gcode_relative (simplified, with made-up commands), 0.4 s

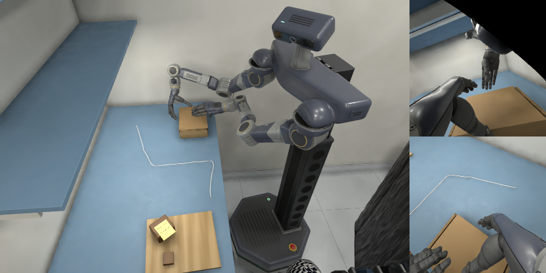R 444 -434 108, -52 40 -76, 84 8 -53, 96, tips 15 -12 123, 21 105 124, 4 106 126, -13 107 122, -28 104 102. L 337 -393 104, 52 -39 -76, -84 -7 -54, 96, tips 15 12 123, 21 -106 124, 4 -106 125, -12 -107 122, -28 -103 103. Base. Camera 576 809 1026, -15 -73 -67, -97 23 -3

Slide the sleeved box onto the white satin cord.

T1 G91 G1 X-10.6 Y1.1 Z-36.9
T2 G91 G1 X13.2 Y-2.5 Z-34.6
